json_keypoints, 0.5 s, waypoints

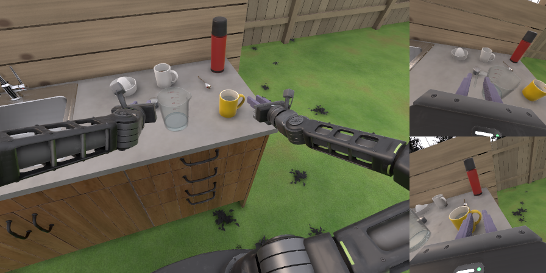R 606 -399 115, 95 1 -30, 0 -100 -5, 27. L 620 15 180, 87 -15 -46, -17 -99 0, 33. Camera 46 -24 630, 63 -20 -75, -30 -96 0
{"right": {"points": [491.4, -400.2, 151.7, 605.8, -375.6, 116.5, 605.7, -422.1, 114.3]}, "left": {"points": [515.1, 32.9, 236.2, 615.2, -11.5, 180.4, 624.4, 41.0, 180.5]}}

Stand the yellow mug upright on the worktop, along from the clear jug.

{"right": {"points": [486.4, -397.9, 177.8, 600.3, -374.4, 140.2, 600.3, -420.9, 140.0]}, "left": {"points": [515.1, 32.6, 236.3, 615.2, -11.8, 180.4, 624.4, 40.8, 180.6]}}
